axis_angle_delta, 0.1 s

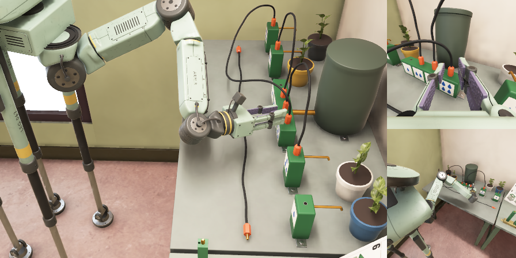R 840 60 118, 73 67 -13, 68 -73 7, 30. Base. Camera 939 -894 905, -25 70 -67, 95 33 -1

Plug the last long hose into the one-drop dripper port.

position: -1.2 -1.5 1.4; rotation: -0.98 0.17 0.10 10.3
